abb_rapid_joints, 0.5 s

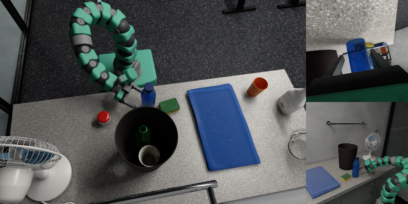R joints 36 -3 29 34 5 18 -89, 379 36 56, 43 77 -47, -87 49 0, 80. Torso joints 83. Camera 849 -24 1039, -41 11 -90, 17 98 4
MoveAbsJ [35.5,-3.0,29.2,34.1,5.3,17.8,-88.6], vmax, fine, tool0;
g_MoveTo 79.5;
Set_torso [83.3];

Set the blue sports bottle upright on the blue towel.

MoveAbsJ [30.4,-2.3,29.2,35.3,5.3,14.4,-88.2], vmax, fine, tool0;
g_MoveTo 76.6;
